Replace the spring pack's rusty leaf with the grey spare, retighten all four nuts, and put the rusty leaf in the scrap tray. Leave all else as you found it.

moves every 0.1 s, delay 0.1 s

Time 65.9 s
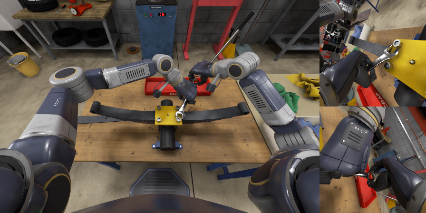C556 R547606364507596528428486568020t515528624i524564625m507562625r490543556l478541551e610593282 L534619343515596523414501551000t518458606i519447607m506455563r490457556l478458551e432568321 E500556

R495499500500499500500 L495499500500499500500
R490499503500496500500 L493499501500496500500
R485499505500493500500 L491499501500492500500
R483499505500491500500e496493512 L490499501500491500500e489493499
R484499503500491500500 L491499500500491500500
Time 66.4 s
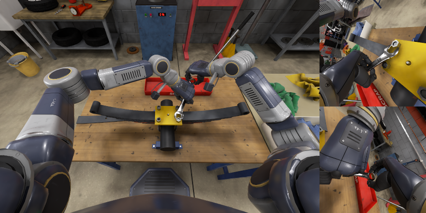C556 R541606366505596528422486561020t515528624i524564625m507562625r490543556l478541551e608591286 L530619344513596525409501542000t518458606i519447607m506455563r490457556l478458551e428567320 E500556

R485499502500491500500t502511497i498493498m499495497 L491499499500491500500
R485499501500491500500 L492499498500492500500
R490500498500494500500m500495498 L495499497500494500500
R496500496501497500500 L499499495500497500500
R499500494 L500500494
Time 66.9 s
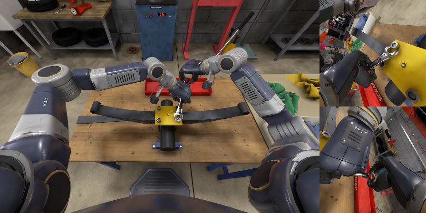C556 R535606367501596528415486551020t515528624i524564625m506562624r490543556l478541551e607591289 L527619343509596526405501530000t518458606i519447607m506455563r490457556l478458551e425565319 E500556

R500500493 L501500493
hold
hold
hold
R499500496 L499499496500499500500
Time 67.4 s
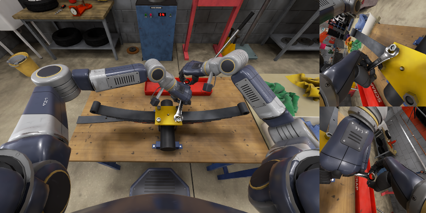C556 R535606365501596529415486551020t515528624i524564625m506562625r490543556l478541551e607591288 L527620342509596526405501531000t518458606i519447607m506455563r490457556l478458551e424565319 E500556

R498500494500499500500 L499500494
R494500497500496500500 L497500495500496500500
R488500500500493500500 L494500498500493500500e495493499
R484499502500491500500 L492499500501491500500e495490499
R481499501500490500500 L491499500501490500500e492489498
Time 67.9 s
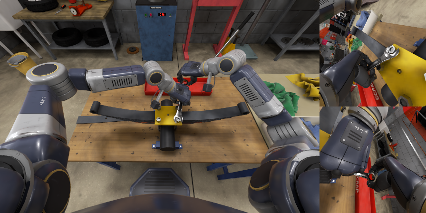C556 R532607365499596528411486544021t515526625i523562625m506560624r490543556l478541551e606591289 L526620340507596526403501523000t518458606i519447607m506455563r490457556l478458551e422563319 E500556

R474498501500487500500t501515497i500498500m500499500 L488499499500487500500
R467498500500483501500 L485499499500484500500
R464499498500481501500 L484499498500482500500
R465499496500481500500m500499499e483493520 L484499497500482499500
R466499494500481500500m500498499e483492519 L486499495500482499500
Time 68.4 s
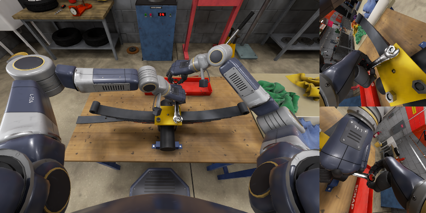C556 R517607365490596526402486514021t515525625i524562625m506561625r490543556l478541551e598588300 L518620340498596528400501491000t518458606i519447607m506455563r490457556l478458551e417555317 E500556

R468499492500481501500 L487499494500482500500
R470499490501482501500 L487499494500482500500e498501499
R472499489501482500500 L488499493500481500500e499502500
R472499487500482500500 L489499492500481500500
R476499487500484500500 L490498493500483500500
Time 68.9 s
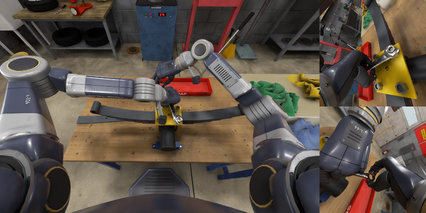C556 R502607361482596522403486482021t515527625i524563625m506562625r490543556l478541551e590586307 L512620338490596526408501460000t518458606i519447607m506455563r490457556l478458551e415556316 E500556

L495498497500492500500
R501499500500501500500i499495498m500495498 L501499500500501500500
Rt501510497m500496498
Rt501508498i499496499m500497499
R499500501 L499499500
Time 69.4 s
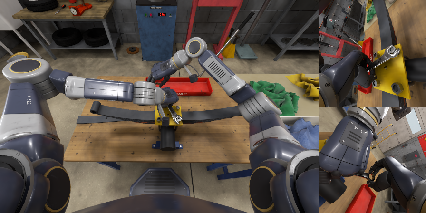C556 R498606359480596520405486474021t515527624i524563625m506562624r490543556l478541551e586585310 L510620337488596525412501453000t518458606i519447607m506455563r490457556l478458551e415557316 E500556

R498499502t501509498 L498498501
R496498502 L496498502
R495498503 L495498503
R495497504 L495497504
R494495505 L494495505
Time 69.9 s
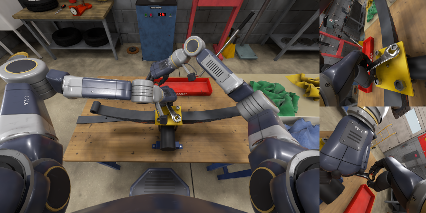C556 R496606362480596520404486474021t515527624i524564625m506562625r490543556l478541551e584584312 L508619339488596525412501453000t518458606i519447607m506455563r490457556l478458551e413557315 E500556

R493492505 L493492505
R493489505 L493489505e493489496
R495486503e495488507 L496486503
R500485502500501500500 L499485502500501500500
R509490505500506500500 L504490503500506500500
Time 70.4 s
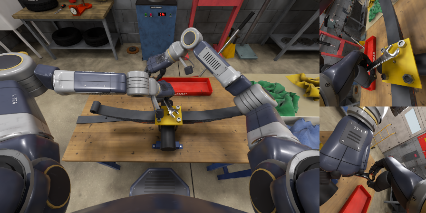C556 R494600364480596520404486475021t515527624i524564625m506562625r490543556l478541551e581579315 L506613342488596525412501453000t518458606i519447607m506455563r490457556l478458551e411551313 E500556

R518497509500511500500 L510496506500510500500
R525500513500514500500 L514499508500514501500
R529501514500516500500 L515500509500516500500
R532500513501517500500 L516500510500517499500
R533500513501518500500e521500488 L517500510500518500500
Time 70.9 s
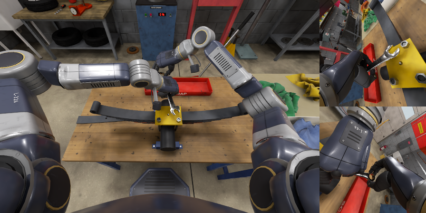C556 R508599372486596525401486501021t515527624i524564625m506562625r490543556l478541551e590581310 L513613347495596527402501478000t518458606i519447607m506455563r490457556l478458551e414552315 E500556

R533500512500519500500 L517499511500519500500
R533500512500519500500 L517499511500519500500
R533500511500518500500 L517500511501519500500e519517508
R533500510500518499500 L517500511501519499500e521515508
R533500508500519499500 L517500511500519499500
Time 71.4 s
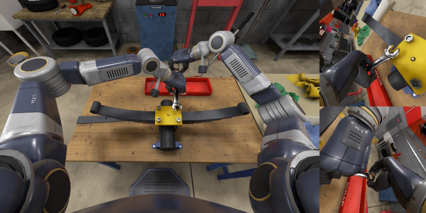C556 R527600379496596528408486536021t515527624i524564625m506562625r490543556l478541551e600581302 L523613354505596527401501514000t518458606i519447607m506455563r490457556l478458551e423559319 E500556

R533500507500519500500 L517500512501519500500
R531499506501517500500e512499488 L516499511501518500500
R528500505500516500500e511497490 L515499510501516500500
R524500503500514500500 L513500509501514500500
R519499502500512499500 L510499507500512500500
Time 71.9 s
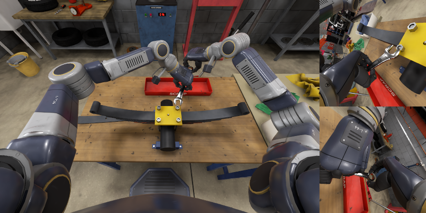C556 R544600383505596528424485563021t515527624i524564625m506562625r490543556l478541551e606581296 L532613360513596524410501545000t518458606i519447607m506455563r490457556l478458551e438565323 E500556

R511499501500507499500 L505499503500507500500
R503499499 L501499500501503500500
hold
hold
R499499499
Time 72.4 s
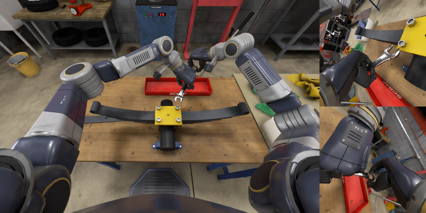C556 R547600383507596528428486568021t515527624i524564625m506562625r490543556l478541551e607581295 L534613361515596524414501551000t518458606i519447607m506455563r490457556l478458551e442566323 E500556

R499499499500501500500
R499499499
hold
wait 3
L498499498
R498498499
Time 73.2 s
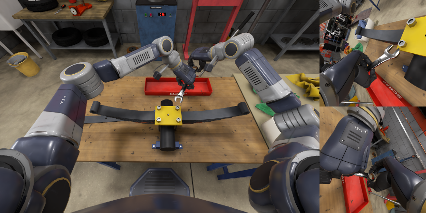C556 R547600383507596527429486569021t515527624i524564625m506562625r490543556l478541551e607581295 L534613361515596524414501551000t518458606i519447607m506455563r490457556l478458551e441566323 E500556

hold
R499499499
hold
R499502498500499500500 L499502498
R499508497 L499507497499499500500
R499511496 L499510495
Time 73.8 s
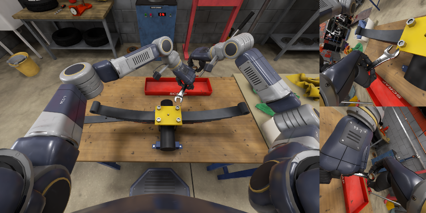C556 R547601383507596527428486568021t515527624i524564625m506562625r490543556l478541551e607582294 L534614361515596523414501551000t518458606i519447607m506455563r490457556l478458551e441567323 E500556

R499510494 L499509493
R499506493 L499506492
R498502492 L499503492
R497500494 L497501494
R496500498 L495499498
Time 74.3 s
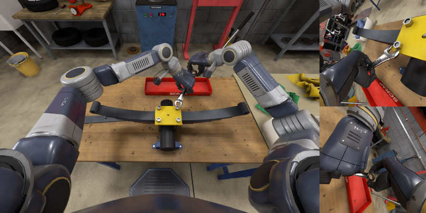C556 R547605380507596528428486568021t515527624i524564625m506562625r490543556l478541551e608585292 L534618358515596523413501550000t518458606i519447607m506455563r490457556l478458551e439569322 E500556

R492500502500497500500 L494498501500498500500
R487499504500494500500 L492498502500494500500e491496499
R484499504500492499500 L491498501500492500500e489495499
R483499503500491499500 L490498500500491499500e487498498
R484499502500491500500m499496498 L491499499501491499500
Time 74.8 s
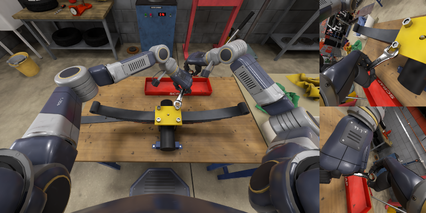C556 R541605382505596528422486561021t515527624i524564625m506562625r490543556l478541551e604584296 L530619359512596524409501542000t518458606i519447607m506455563r490457556l478458551e434568321 E500556

R484499501500491500500t501510498m499495498 L491499498501491500500
R487499499500492500500t502511497i500494498 L493499497500492500500
R493500497500495500500t502512497m500495498 L497499496500495500500
R498500496 L500499495500498500500
R500501493 L501500493
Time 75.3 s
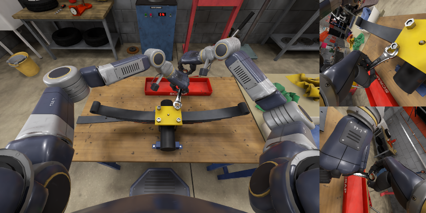C556 R535605383501596528414486550020t515528624i525564625m506562624r490543556l478541551e602584299 L527619358509596526404501529000t518458606i519447607m506455563r490457556l478458551e430567321 E500556

R500500493t501507498i499496499m500497499 L501500494
hold
L499499498
hold
hold
R500500496 L499499496
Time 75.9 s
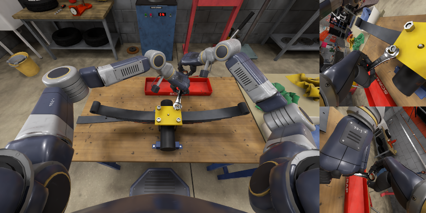C556 R535606381501596528414486550021t515527624i524564625m506562624r490543556l478541551e603584298 L528619357509596526404502529000t518458606i519447607m506455563r490457556l478458551e429567320 E500556

R499500494500499500500 L499500494500499500500
R493500496500496500500e499497503 L497500495500496500500
R487499500500492500500 L494499498500493500500
R484499501500491500500 L492499500500491500500e493492499
R481499501500490500500t501512498i499496499 L491499500500490500500e493491499
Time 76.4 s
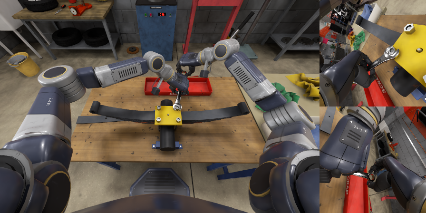C556 R532606381499596528410487542022t514524625i524561625m505560624r490543556l478541551e601584300 L525619356507596526402501520000t518458606i519447607m506455563r490457556l478458551e426565320 E500556

R474499501501486500500t502515497 L488499500500487500500e490489498
R467499501501483500500 L485499499500484500500
R464498499500482500500t503516497m501500500 L484499498500482500500
R464498497500481501500 L484499498500482499500
R466498494500481501500m500499499 L485499496500482499500
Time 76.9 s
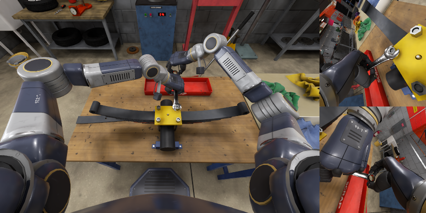C556 R517606381490596526402487513022t514525625i524561625m506562624r490543556l478541551e591582308 L518619356499596527401501490000t518458606i519447607m506455563r490457556l478458551e420557318 E500556

R468498492500481500500i499496499m500497499 L487499495500482500500e495485498
R470499491500482500500m500495498 L488499494500482500500e499487499
R472499489501482501500i499493498 L488499493500482500500e499492499
R473499487501482500500 L489499492500481500500e498498499
R476499487500484500500 L490499493500483500500
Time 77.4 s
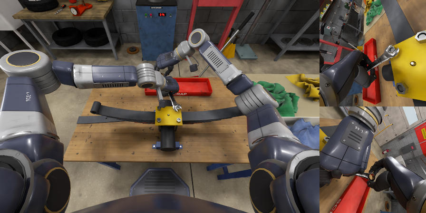C556 R501606376482596522403487478021t515527625i524563625m506562624r490543556l478541551e579580315 L511620353489596525410501457000t518458606i519447607m506455563r490457556l478458551e418552317 E500556

R488499493
R501498500500501500500 L500498500500500500500
R505499502t502510497i498494498m500497499 L502498500500503500500
R503500500500502500500t502508498i498495498m500498499
R500499500 L499499500
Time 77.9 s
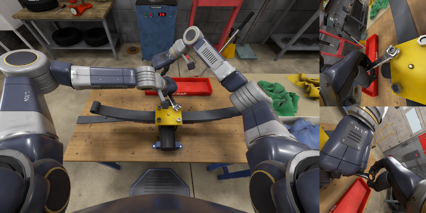C556 R498606375481596520405486474021t515527624i524563625m506562624r490543556l478541551e577579316 L510619353488596525412501452000t518458606i519447607m506455563r490457556l478458551e417552317 E500556

R497499501 L498499501
R496498502 L496499502
R495498503 L495498503
R494497504 L495496504
R494495505 L494495505
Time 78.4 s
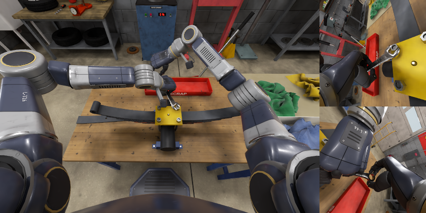C556 R496605377481596520404486474021t515527625i523563625m507562624r490543556l478541551e575578318 L508618355488596525412501452000t518458606i519447607m506455563r490457556l478458551e416552316 E500556

R494492505 L494492505
R493489505 L494489505e498492498
R495486503 L495485504e499489498
R498485501 L498485501e498490498
R505490502500505500500t502510498 L500490500500505500500
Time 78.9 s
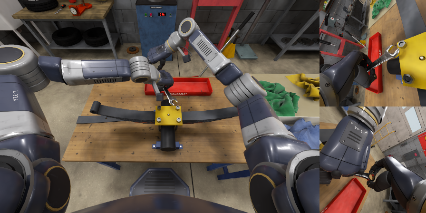C556 R494599380481596520404486474021t515527625i523563625m507562624r490543556l478541551e571573320 L506613358488596525412502452000t518458606i519447607m506455563r490457556l478458551e414547314 E500556

R510496503500511500500t502509498e513499497 L502496500500510500500
R514500504500515500500e519502494 L503500500500514500500
R517500504501516500500 L503500500500516500500
R518501504501517500500m500498500 L503500500500517500500
R519500504500518500500 L503500500500518500500
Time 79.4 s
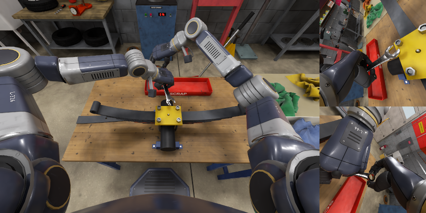C556 R502599383487596525401487500021t515527624i523563625m507562624r490543556l478541551e581574316 L507612359495596527403501477000t518458606i519447607m506455563r490457556l478458551e412550314 E500556

R520500502500519500500 L503499500500519500500
R520500501500519500500 L503500501500519500500
R519500500500518500500e518499491 L503500501501519500500e506518503
R519500500500518500500e517497491 L503500501501519500500
R519499499500519500500 L503500501500519500500
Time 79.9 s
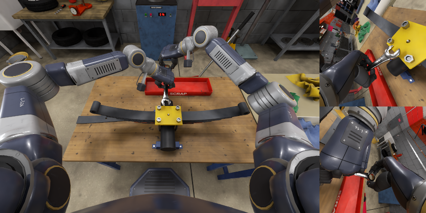C556 R513599385497596528407486535021t515527624i523563625m507562625r490543556l478541551e592575311 L509613360505596527401502513000t518458606i519447607m506455563r490457556l478458551e413560315 E500556

R519500497500519500500 L503500501500519500500
R518500496500518500500 L503500501500518500500
R516499496500516500500 L503499501500517500500
R514500496500514500500 L503499501501515501500
R511500496500512500500 L502500500501512501500e514500506
